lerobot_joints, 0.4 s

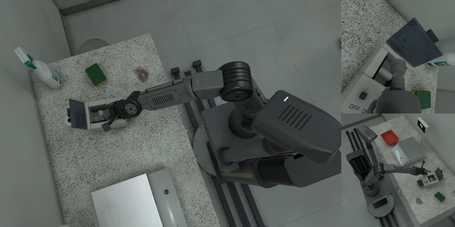R joints -55 24 19 97 39 5 69, 248 621 1047, 12 83 -54, 56 40 73, 40. Torso joints 419. Base. Camera -34 417 1983, 21 -8 -97, -33 -94 0
{"j1.pos": -55.3, "j2.pos": 24.4, "j3.pos": 18.8, "j4.pos": 96.5, "j5.pos": 39.4, "j6.pos": 5.4, "j7.pos": 69.0, "grip.pos": 100, "t1.pos": 418.6, "forward.pos": 0.0, "left.pos": 0.0, "turn_left.pos": 0.0}

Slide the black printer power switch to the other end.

{"j1.pos": -40.1, "j2.pos": 23.4, "j3.pos": 37.5, "j4.pos": 110.5, "j5.pos": 39.7, "j6.pos": -4.8, "j7.pos": 65.0, "grip.pos": 100, "t1.pos": 418.6, "forward.pos": -0.1, "left.pos": 0.0, "turn_left.pos": 0.0}
